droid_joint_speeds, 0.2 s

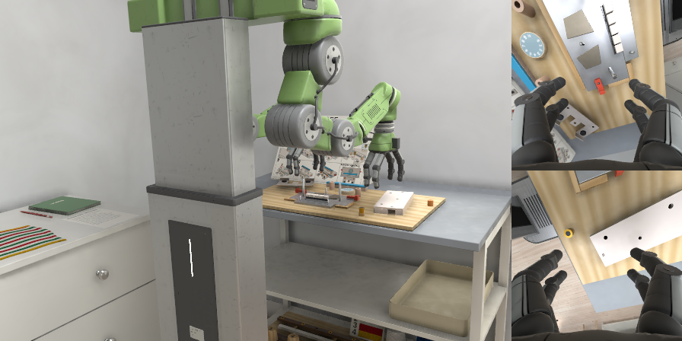R joints 5 -31 92 50 58 -145 69, 456 -230 123, 0 0 -100, 96 -27 0, 100, tips 18 -58 147, 18 57 147, -18 57 147, -18 -57 147. L joints -13 -2 71 40 55 -142 46, 534 89 115, 0 0 -100, -92 38 0, 93, tips 18 55 147, 18 -54 148, -18 -54 147, -18 54 147. Torso joints 704. Base. Camera -973 -782 485, 79 58 -21, 58 -81 -5

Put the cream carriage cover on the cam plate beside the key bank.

[0.02, 0.09, 0.01, -0.21, -0.15, 0.19, 0.52, 0.20, 0.000, 0.000, 0.000, 0.000, 0.000, 0.000, 0.000, 0.000, 0.000, 0.000, 0.000, 0.000, 0.34, 0.48, -0.47, -0.02, 0.00, 0.02, -1.06, 0.03, 0.000, 0.045, -0.002, 0.000, -0.051, -0.002, 0.000, -0.051, -0.002, 0.000, 0.053, -0.002, 0.000, 0.000, 0.000, 0.00]
